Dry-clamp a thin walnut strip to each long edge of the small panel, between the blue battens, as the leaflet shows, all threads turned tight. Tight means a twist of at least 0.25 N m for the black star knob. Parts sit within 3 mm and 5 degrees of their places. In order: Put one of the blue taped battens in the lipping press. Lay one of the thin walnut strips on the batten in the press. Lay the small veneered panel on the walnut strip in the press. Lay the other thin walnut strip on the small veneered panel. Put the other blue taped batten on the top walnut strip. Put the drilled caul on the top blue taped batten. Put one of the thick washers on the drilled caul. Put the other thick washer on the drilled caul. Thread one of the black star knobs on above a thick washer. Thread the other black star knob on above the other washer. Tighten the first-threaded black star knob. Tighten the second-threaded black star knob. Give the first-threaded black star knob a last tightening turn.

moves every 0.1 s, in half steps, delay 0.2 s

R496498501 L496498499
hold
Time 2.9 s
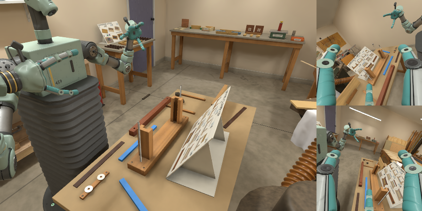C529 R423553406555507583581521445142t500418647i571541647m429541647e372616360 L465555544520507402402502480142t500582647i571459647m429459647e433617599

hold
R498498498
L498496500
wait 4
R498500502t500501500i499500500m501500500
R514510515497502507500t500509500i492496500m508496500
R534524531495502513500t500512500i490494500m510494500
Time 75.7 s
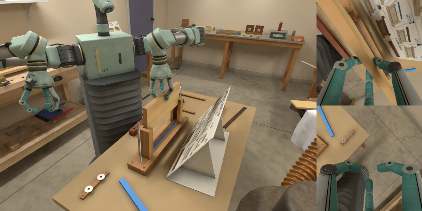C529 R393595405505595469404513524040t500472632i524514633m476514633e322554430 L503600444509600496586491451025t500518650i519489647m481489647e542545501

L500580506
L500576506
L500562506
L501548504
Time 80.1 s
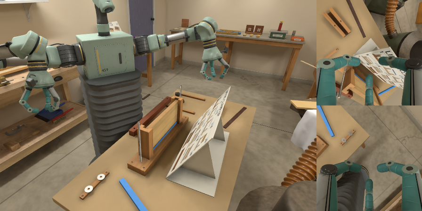C529 R394594405505595469404513524040t500472632i524514633m476514633e322554430 L571589478525595479577467445043t500530636i525485632m475486632e562550559

L626508566507502490500t500498497i496502498m503502498
L616540562507504490500t500494498i490506494m510506494
L603570555508504491500t500501500i500499500m499500500
L585600545507504493500t500501499i505497502
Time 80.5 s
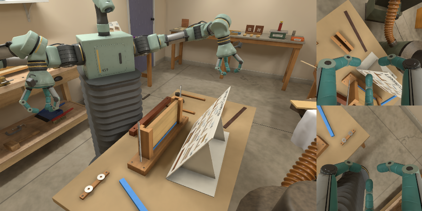C529 R394594405505595469404513524040t500472632i524514633m476514633e322554430 L591588489530594482574466442042t500531633i525486632m475485632e561551566

L568616537506504494500t500502500
L551630528504504499500
L537634523506504503500
L528636517509504514500
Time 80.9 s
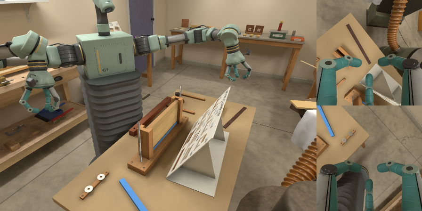C529 R394594405505595469404513524040t500472632i524514633m476514633e322554430 L607601496532594486572466439042t500530632i525486632m476486632e562557570

L521636513513504527500
L517630508516504535500e511526418
L513624504517504540500e510532400
L508614503514502537500
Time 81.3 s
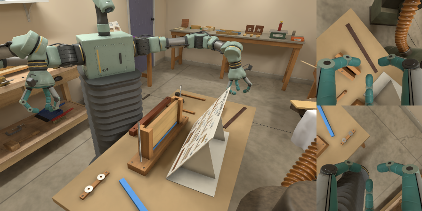C529 R394594405505595469404513524040t500472632i524514633m476514633e322554430 L612623500526596489572473436044t500530633i526485632m475485632e563564568

L504604501511502531500
L501586501507502521500
L499564501506502511500
L497538503
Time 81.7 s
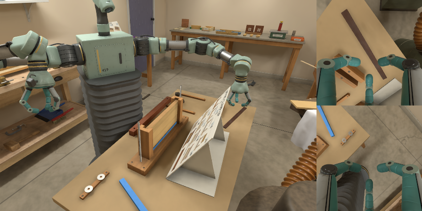C529 R394595405505595469404513524040t500472632i524514633m476514633e322554430 L614643500505600498575494434044t500530633i526485632m475485632e564570553

L497518503501500501500
hold
hold
hold
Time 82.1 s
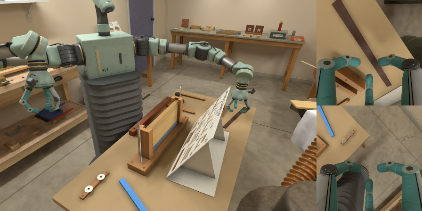C529 R394594405505595469404513524040t500472632i524514633m476514633e322554430 L614651500500600500574500433044t500530633i526485632m475485632e564575547

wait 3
L496496501
L494496500
hold
L494496500
hold
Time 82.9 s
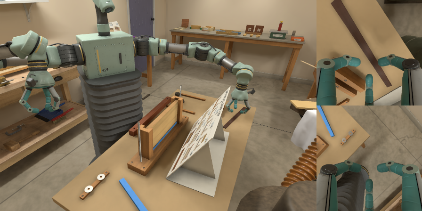C529 R394594405505595469404513524040t500472632i524514633m476514633e322554430 L614652500500600500574500433044t500530633i526485632m475485632e564575547

hold
hold
L497516500
L496534501
L494544500
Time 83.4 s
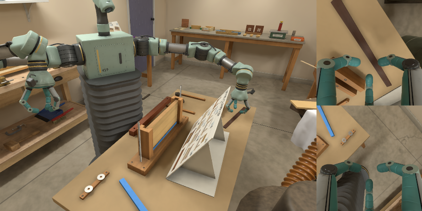C529 R394594405505595469404513524040t500472632i524514633m476514633e322554430 L613652500500600500574500433044t500530633i526485632m475485632e564575547

L497542500
L497536500
L499528501
L497518503
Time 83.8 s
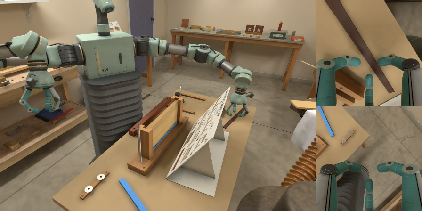C529 R394594405505595469404513524040t500472632i524514633m476514633e322554430 L613658500500600500574500433044t500530633i526485632m475485632e563578546

hold
hold
hold
Lt500501500i498501499m502501499
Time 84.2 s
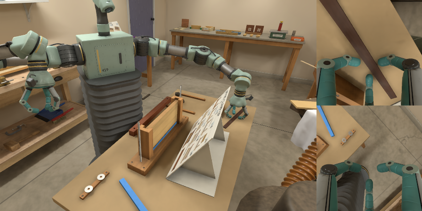C529 R394594405505595469404513524040t500472632i524514633m476514633e322554430 L613662500500600500574500433044t500530633i526485632m475485632e563580545

Lt500498499i495503498m505503498
Li494503498m506503498
Lt500496499m504502499
Lt500501501i504498502m496497502
hold
Lm495497502
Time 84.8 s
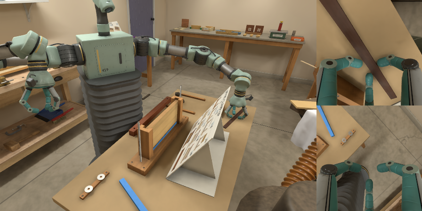C529 R394594405505595469404513524040t500472632i524514633m476514633e322554430 L613662500500600500574500433035t500528632i521488630m480488631e563580545

hold
Lt500494500i496502500m504503500
L497496500t500493500
hold
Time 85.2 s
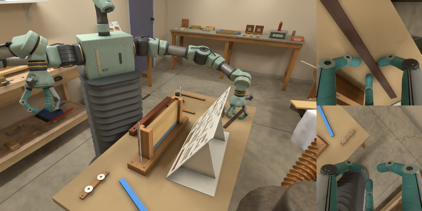C529 R394594405505595469404513524040t500472632i524514633m476514633e322554430 L613662500500600500574500433043t500529633i526485632m475485632e563580545

Lt500497500i496502500m504502500
Lt500498500i496502500m504502500
Lt500498500i496502500m504502500
Lt500502500i496502500m504503500
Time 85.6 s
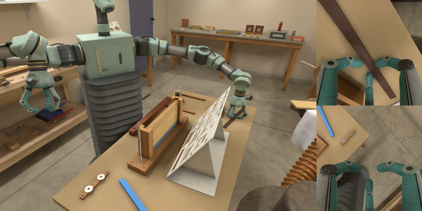C529 R394594405505595469404513524040t500472632i524514633m476514633e322554430 L613662500500600500574500433030t500523633i521488632m480488632e563580545

Li500501500m504503500
Lt500500499i500501500m500501500
Lt500497499i498502499m502501498
Lt500496499i497502498m502502498
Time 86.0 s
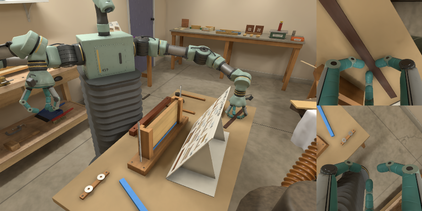C529 R394594405505595469404513524040t500472632i524514633m476514633e322554430 L613662500500600500574500433026t500524633i518490632m484490633e563580545

Lt500496499i496502498m503502498
L497494503
L497488503
L497482503i499503499m501503499
L499478501
L499476501
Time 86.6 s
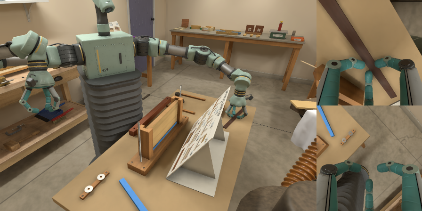C529 R394594405505595469404513524040t500472632i524514633m476514633e322554430 L613661500500600500574500433023t500522633i515490632m485490632e563580545

L499472501
L497474503
hold
L496490501
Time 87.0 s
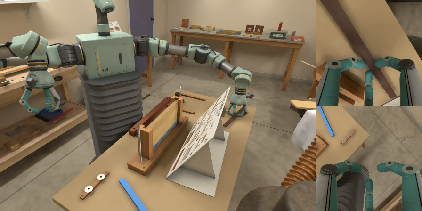C529 R394594405505595469404513524040t500472632i524514633m476514633e322554430 L613658500500600500574500433023t500523633i515490632m486490632e563578546

hold
hold
hold
hold
hold
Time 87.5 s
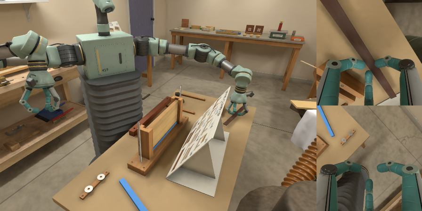C529 R394594405505595469404513524040t500472632i524514633m476514633e322554430 L613656500500600500574500433023t500523633i515490632m486490632e563577546

L499474501
L499452501
L497432503
L497426503
L496432501
L496442501
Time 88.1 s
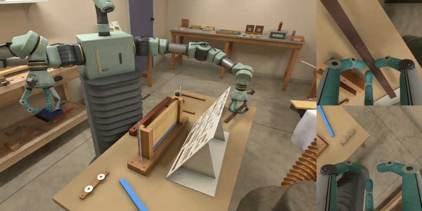C529 R394594405505595469404513524040t500472632i524514633m476514633e322554430 L613652500500600500574500433023t500523633i515490632m486490632e564574548

L497462503
hold
hold
hold
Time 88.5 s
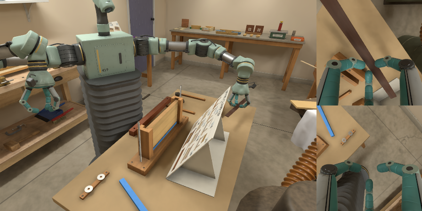C529 R394594405505595469404513524040t500472632i524514633m476514633e322554430 L613642500500600500574500433023t500523633i515490632m486490632e564570550

hold
B500499503
L497496500 B501495510
B502489522
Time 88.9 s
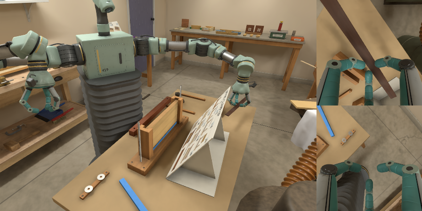C529 R394594405505595469404513524040t500472632i524514633m476514633e322554430 L613641500500600500574500433023t500523633i515490632m486490632e564569550

B503484534
B504478545
B505474555
B506469564
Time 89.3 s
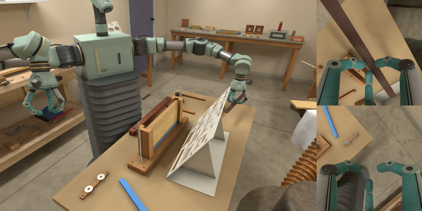C529 R400594401507595470402513516040t500472632i524514633m476514633e326554422 L612641511500600500579500439023t500523633i515490632m486490632e560569555

B507466571
B508464576
B508463580
B508461581
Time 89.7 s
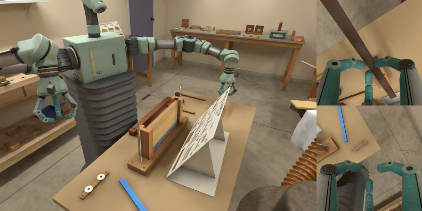C529 R414594391512595471401513501040t500472632i524514633m476514633e338554398 L605641534500600500588500452023t500523633i515490632m486490632e545569571

B509461581
B509462580
B508464576
B507467570
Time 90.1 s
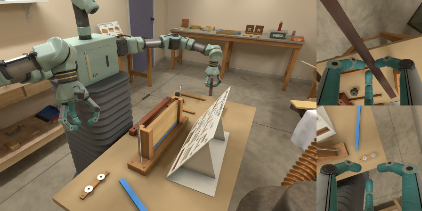C529 R439594381519595476404513475040t500472632i524514633m476514633e361554371 L586641569500600500597500477023t500523633i515490632m486490632e522569587

B506470563
B505474555
B504479545
B503484533
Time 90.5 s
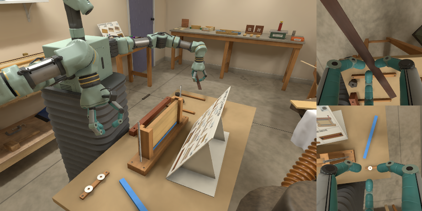C529 R459595377523595480411513456040t500472632i524514633m476514633e386554352 L567641591500600500600500496023t500523633i515490632m486490632e500569597

B502490521
B501495510
hold
hold
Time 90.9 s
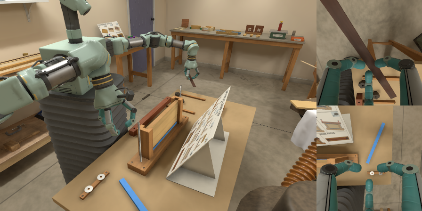C529 R469595377525595482415513449040t500472632i524514633m476514633e400554345 L557641599500600500600500505023t500523633i515490632m486490632e487569600

hold
hold
hold
L488476484502502494500
